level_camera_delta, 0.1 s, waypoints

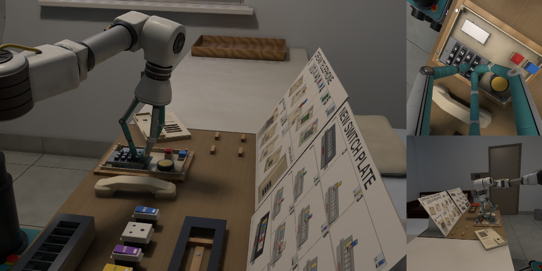R -141 474 977, -21 98 4, 97 22 -13, 6, tips 0 -14 200, 6 4 199, -5 4 199. Camera 1295, 1 40 92, 100 -2 0

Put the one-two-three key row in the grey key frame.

R500500500500500499505t500497500i503502500m497502500
